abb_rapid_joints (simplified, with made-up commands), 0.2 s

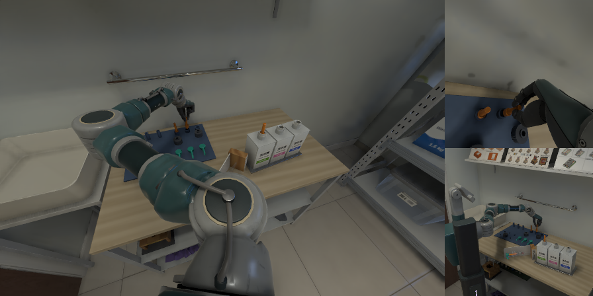R joints 90 25 97 76 -85 -47 -10, 333 -749 102, 0 0 -100, -6 -100 0, 2, tips 15 38 124, 24 54 125, 7 56 125, -10 40 59, -21 40 54. Torso joints 601. Base. Head -84 45. Camera 62 -87 564, 7 -70 -71, -99 -10 0
MoveAbsJ [90.0,24.5,97.0,76.3,-85.3,-46.6,-10.3], v10, fine, tool0;
g_MoveTo 2.4;
Set_thumb [15.0,37.9,124.2];
Set_index [24.0,54.2,125.3];
Set_middle [6.5,56.3,125.1];
Set_ring [-9.5,40.1,59.2];
Set_little [-21.1,39.7,54.1];
Set_torso [600.9];
Set_base [0.0,0.0,0.0];
Set_head [-84.0,45.0];

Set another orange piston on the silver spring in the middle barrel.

MoveAbsJ [95.6,23.7,92.4,82.5,-85.7,-50.3,-16.5], v300, fine, tool0;
g_MoveTo 0.0;
Set_thumb [16.0,49.8,120.2];
Set_index [21.9,48.0,123.5];
Set_middle [6.1,49.9,121.9];
Set_ring [-9.5,41.2,56.8];
Set_little [-21.0,40.7,52.5];
Set_torso [603.2];
